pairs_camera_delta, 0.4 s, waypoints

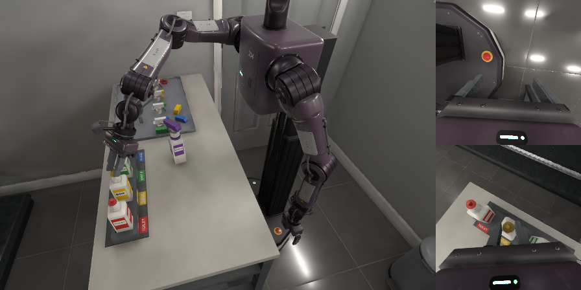R -339 82 776, -35 90 27, -77 -44 46, 28. L 368 450 1237, 1 72 70, 27 67 -69, 110. Base. Camera 1625, 0 -72 -69

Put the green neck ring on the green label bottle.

R: position x=-1 y=-19 z=-14 rotation rx=+0.1 ry=+0.4 rz=+0.3 grip=+25 | L: position x=+0 y=+0 z=+0 rotation rx=-0.1 ry=+0.0 rz=+0.0 | base forward=+0 left=+0 turn_left=+0.0
